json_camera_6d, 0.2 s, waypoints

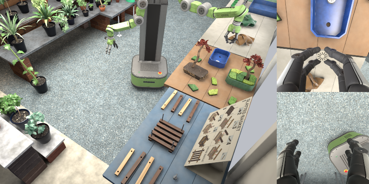R -296 -472 2210, -3 68 73, 54 -61 59, 126, tips 18 -74 147, 18 74 147, -18 74 147, -18 -74 147. L 761 -429 1652, -2 68 73, -89 -35 30, 9, tips 19 11 146, 18 -14 146, -18 -13 147, -18 11 146. Base. Camera 1854, 2 -68 -73
{"right": {"position": [-0.296, -0.472, 2.210], "rotation": [-0.842, -0.409, 0.353, 0.539, -0.606, 0.585], "gripper": 0.126, "thumb": [0.018, -0.074, 0.147], "index": [0.018, 0.074, 0.147], "middle": [-0.018, 0.074, 0.147], "ring": [-0.018, -0.074, 0.147]}, "left": {"position": [0.761, -0.429, 1.652], "rotation": [-0.457, 0.640, -0.617, -0.889, -0.348, 0.298], "gripper": 0.009, "thumb": [0.019, 0.011, 0.146], "index": [0.018, -0.014, 0.146], "middle": [-0.018, -0.013, 0.147], "ring": [-0.018, 0.011, 0.146]}, "base": [0.000, 0.000, 0.000]}

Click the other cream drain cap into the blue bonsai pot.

{"right": {"position": [-0.295, -0.471, 2.209], "rotation": [-0.842, -0.410, 0.351, 0.539, -0.607, 0.583], "gripper": 0.126, "thumb": [0.018, -0.074, 0.147], "index": [0.018, 0.074, 0.147], "middle": [-0.018, 0.074, 0.147], "ring": [-0.018, -0.074, 0.147]}, "left": {"position": [0.761, -0.426, 1.652], "rotation": [-0.457, 0.642, -0.616, -0.889, -0.349, 0.297], "gripper": 0.000, "thumb": [0.018, 0.006, 0.144], "index": [0.019, -0.006, 0.143], "middle": [-0.018, -0.004, 0.143], "ring": [-0.017, 0.004, 0.143]}, "base": [-0.005, -0.001, 0.000]}
